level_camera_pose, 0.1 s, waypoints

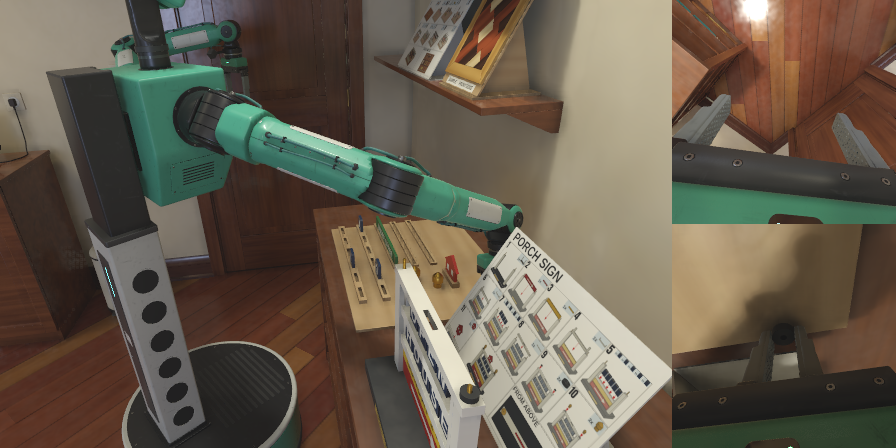R 377 674 892, 3 97 -26, 99 0 12, 23. L -376 272 1685, 0 100 0, -67 0 74, 110. Base. Camera 705, -2 44 90, 100 5 0
R594668473503597474599500512023 L406568671500600500433500574110 B500500500

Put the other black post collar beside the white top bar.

R586659471503597474599500512000 B500501500
